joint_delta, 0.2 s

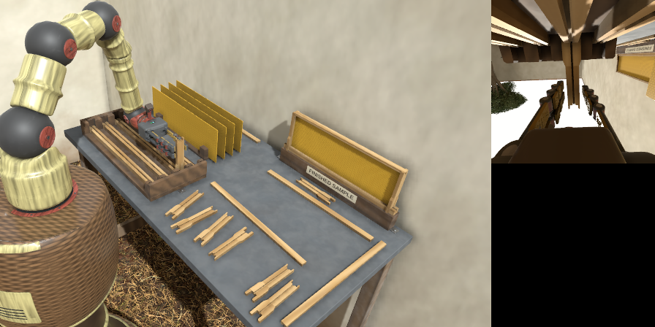R joints 4 41 38 85 -58 99 -13, 396 -254 132, -60 -80 0, 80 -60 0, 40. Torso joints 268. Base. Camera -699 -638 895, 81 11 -58, 19 -98 8

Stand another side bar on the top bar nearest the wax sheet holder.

R480493488496516518484500 B500500500
